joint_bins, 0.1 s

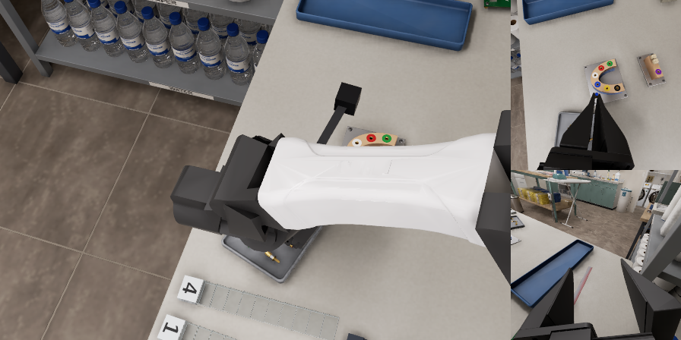R joints -57 -48 177 5 22 120, 282 -325 123, 93 28 -25, 35 -88 32, 75. L joints 12 37 82 69 51 62, 401 87 77, -23 -60 -77, -82 54 -18, 5. Camera 390 449 747, 15 -44 -88, -99 -14 -9

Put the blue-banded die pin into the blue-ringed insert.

128 128 128 128 128 128 255 126 131 129 131 122 137 1
